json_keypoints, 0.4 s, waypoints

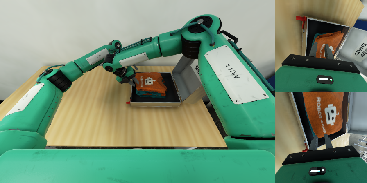R 563 16 143, 10 -58 -81, 3 -81 58, 24. L 716 25 140, -4 -58 -82, 4 -82 58, 27. Base. Head 0 50. Camera 134 1 577, 64 0 -77, 0 -100 0
{"right": {"points": [551.0, 84.9, 240.0, 562.9, 33.8, 129.9, 564.1, -2.1, 155.5]}, "left": {"points": [720.7, 94.7, 237.5, 716.6, 6.3, 153.1, 714.9, 44.5, 126.1]}, "base": [0.0, 0.0, 0.000], "head": [0.002, 0.874]}

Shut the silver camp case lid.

{"right": {"points": [522.2, 111.5, 318.3, 536.8, 74.5, 202.4, 536.9, 31.7, 226.5]}, "left": {"points": [721.3, 102.9, 327.4, 720.0, 17.6, 239.2, 719.1, 60.6, 212.3]}, "base": [0.0, -0.3, 0.000]}
